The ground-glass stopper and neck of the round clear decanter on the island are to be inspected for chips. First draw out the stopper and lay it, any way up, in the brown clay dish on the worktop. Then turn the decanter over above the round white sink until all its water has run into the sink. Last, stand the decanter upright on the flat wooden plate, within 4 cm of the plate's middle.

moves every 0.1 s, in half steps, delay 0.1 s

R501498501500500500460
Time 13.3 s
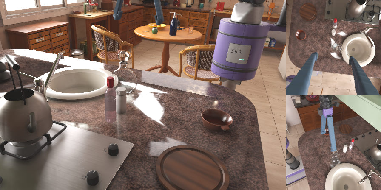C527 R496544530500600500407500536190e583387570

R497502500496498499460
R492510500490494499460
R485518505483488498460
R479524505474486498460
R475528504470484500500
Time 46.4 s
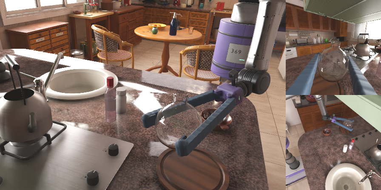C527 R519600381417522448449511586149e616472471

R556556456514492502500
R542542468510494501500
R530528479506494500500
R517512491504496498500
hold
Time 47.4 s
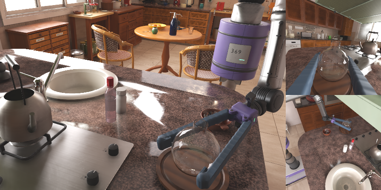C527 R531614372419524447445501584149e625487466

R502492504
hold
hold
hold
hold
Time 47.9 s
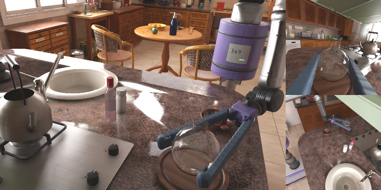C527 R531614372419524447445501584149e625486466

R500500503
R500504503
R501506501
R501504501
R501504501
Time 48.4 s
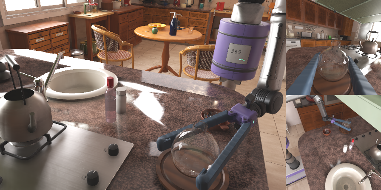C527 R531616372419524447445501584149e625488466

R500504503501500499500
R500506503
R503506503
R500494503
R502494504
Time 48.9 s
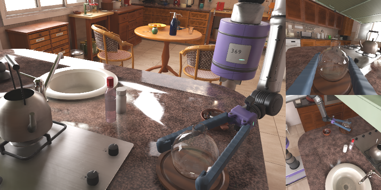C527 R531618372419525447445500584149e625490466

hold
hold
hold
R500494500
R501494501500500500540
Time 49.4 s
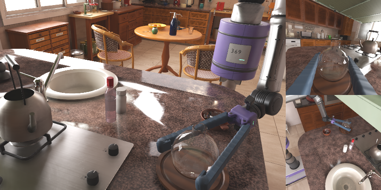C527 R531618372419525447445500584149e625490466

R501496501500500500540
R502496504500500500535
hold
hold
hold
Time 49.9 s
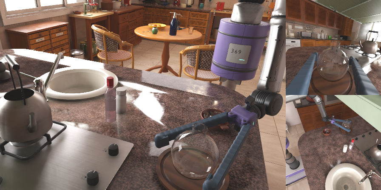C527 R531617372419524447445500584190e625490465

R503494503
R516484512
R534470523
R553454534
R564444542
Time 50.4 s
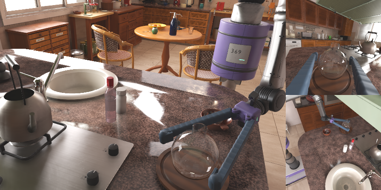C527 R536613375419524446445500583190e628486465

R570440545
R571438546
R569440546
R564446545
R551456533
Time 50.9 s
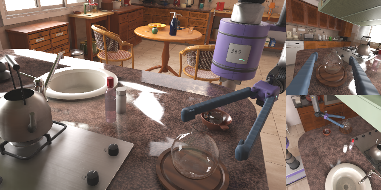C527 R555598388420525446444500583190e641467467

R535468524
R516482512
R504492504
hold
R501496501
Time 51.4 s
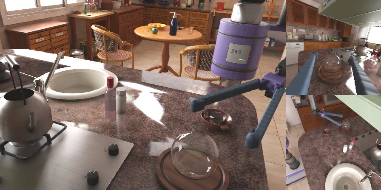C527 R561593392419525447445500584190e648460468

hold
hold
hold
hold
hold
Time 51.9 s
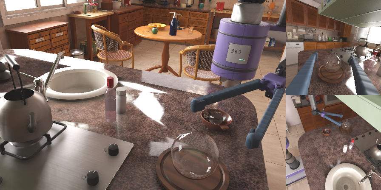C527 R561593392419524447445500584190e648460468

hold
hold
hold
hold
hold
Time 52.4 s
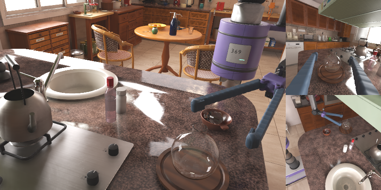C527 R561593392419524447445500584190e648460468

hold
hold
hold
hold
hold
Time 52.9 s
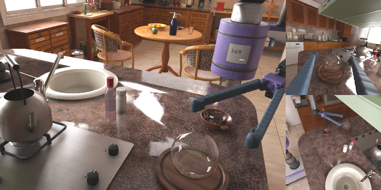C527 R561593392419524447445500584190e648460468

done
